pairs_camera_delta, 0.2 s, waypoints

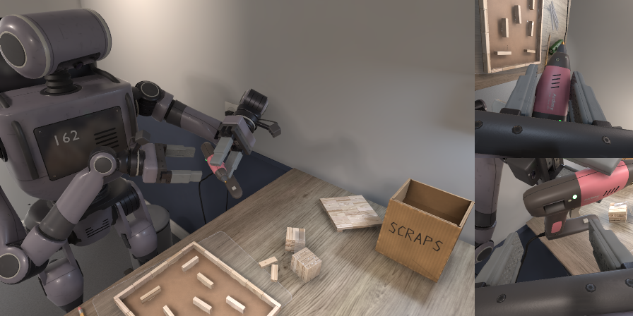R -112 14 805, 92 3 38, 28 64 -72, 82. L -36 21 746, -38 80 -47, -40 -60 -69, 40. Camera 612, 0 -87 -49

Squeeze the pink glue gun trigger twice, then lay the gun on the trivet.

R: position x=-1 y=+0 z=+0 rotation rx=-0.2 ry=-0.1 rz=+0.0 | L: position x=+0 y=+0 z=+0 rotation rx=+0.0 ry=+0.3 rz=+0.0 grip=-10
